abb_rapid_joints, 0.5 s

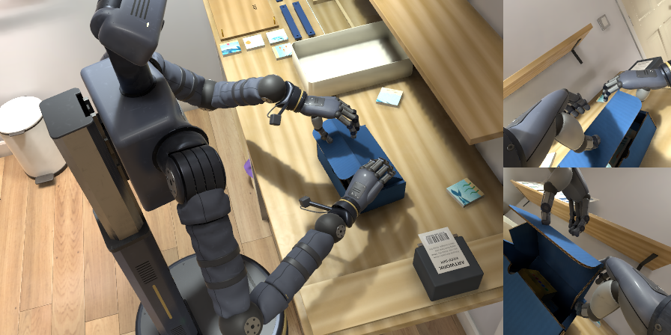R joints -13 38 -11 114 9 -2 22, 518 -225 890, 74 26 -62, 56 27 78, 57, tips 15 15 124, 21 86 125, 4 86 125, -13 81 122, -27 83 109. L joints 35 12 -53 116 14 -66 30, 489 -105 965, 29 -32 -90, -71 57 -42, 53, tips 15 -13 125, 21 -81 126, 4 -81 125, -13 -82 122, -27 -84 109. Torso joints 701. Base. Camera -60 -965 2030, 21 63 -75, 88 -45 -13
T_ROB_R: MoveAbsJ [-12.8,38.3,-10.6,114.2,8.7,-2.5,21.7], vmax, fine, tool0;
T_ROB_R: g_MoveTo 56.6;
T_ROB_R: Set_thumb [14.9,14.6,123.8];
T_ROB_R: Set_index [20.7,86.4,125.3];
T_ROB_R: Set_middle [3.9,85.9,125.0];
T_ROB_R: Set_ring [-12.6,81.1,121.7];
T_ROB_R: Set_little [-27.2,83.1,109.3];
T_ROB_L: MoveAbsJ [35.3,11.9,-53.4,115.8,14.3,-66.2,30.2], vmax, fine, tool0;
T_ROB_L: g_MoveTo 53.3;
T_ROB_L: Set_thumb [15.4,-12.8,124.9];
T_ROB_L: Set_index [20.6,-81.0,125.7];
T_ROB_L: Set_middle [3.8,-81.3,125.1];
T_ROB_L: Set_ring [-12.6,-82.0,121.8];
T_ROB_L: Set_little [-27.3,-84.0,109.0];
Set_torso [701.2];
Set_base [0.0,0.0,0.0];

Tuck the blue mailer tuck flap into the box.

T_ROB_R: MoveAbsJ [-12.3,37.6,-11.3,112.3,8.3,-1.2,21.3], vmax, fine, tool0;
T_ROB_R: g_MoveTo 56.2;
T_ROB_R: Set_thumb [14.7,11.1,124.7];
T_ROB_R: Set_index [20.7,82.4,125.3];
T_ROB_R: Set_middle [3.9,81.9,125.0];
T_ROB_R: Set_ring [-12.6,77.1,121.7];
T_ROB_R: Set_little [-27.2,79.1,109.3];
T_ROB_L: MoveAbsJ [31.8,12.5,-54.6,110.1,11.5,-58.2,29.5], vmax, fine, tool0;
T_ROB_L: g_MoveTo 54.1;
T_ROB_L: Set_thumb [14.5,-12.4,123.9];
T_ROB_L: Set_index [20.6,-80.2,125.3];
T_ROB_L: Set_middle [3.8,-81.4,125.1];
T_ROB_L: Set_ring [-12.6,-81.8,121.8];
T_ROB_L: Set_little [-27.4,-83.9,109.0];
